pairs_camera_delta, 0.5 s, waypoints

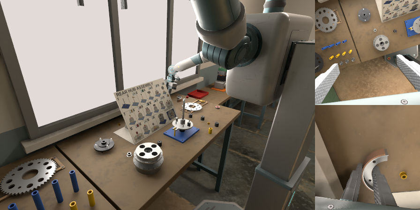R 63 -31 1436, -24 94 26, 52 35 -78, 22. L -164 -310 537, 0 92 40, 78 -25 58, 128. Base. Camera 579, 1 -92 -40

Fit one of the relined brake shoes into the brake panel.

R: position x=+110 y=-40 z=-162 rotation rx=-0.7 ry=+30.0 rz=+13.0 grip=-22 | L: position x=+1 y=+0 z=-1 rotation rx=+0.0 ry=+0.0 rz=+0.1 | base forward=+0 left=+0 turn_left=+0.0
